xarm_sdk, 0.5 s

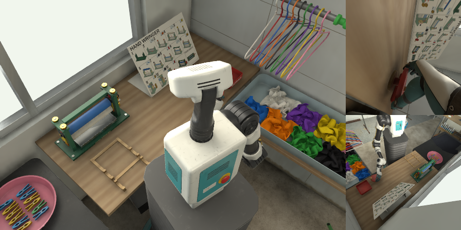R 444 -467 34, 21 -82 -53, 97 25 0, 96, tips 15 -11 123, 21 100 125, 4 101 125, -12 98 121, -28 100 105. Base. Camera -380 344 1255, 52 -34 -78, -55 -83 0
arm.set_servo_cartesian([443.9, -467.5, 34.0, -179.7, 58.1, 104.8])
arm.set_gripper_position(850)
arm.move_thumb(15.0, -10.6, 123.2)
arm.move_index(21.2, 100.2, 125.0)
arm.move_middle(4.1, 101.0, 125.3)
arm.move_ring(-12.3, 97.9, 121.3)
arm.move_little(-28.3, 99.6, 104.9)
base.move(0.0, 0.0, 0.0)

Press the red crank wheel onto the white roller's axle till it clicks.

arm.set_servo_cartesian([444.0, -467.6, 46.5, -179.7, 58.1, 104.7])
arm.set_gripper_position(685)
arm.move_thumb(16.0, 37.8, 125.0)
arm.move_index(20.1, 71.6, 126.2)
arm.move_middle(3.8, 82.8, 124.6)
arm.move_ring(-12.2, 90.7, 121.6)
arm.move_little(-27.2, 92.5, 108.3)
base.move(-0.1, 0.2, 0.0)
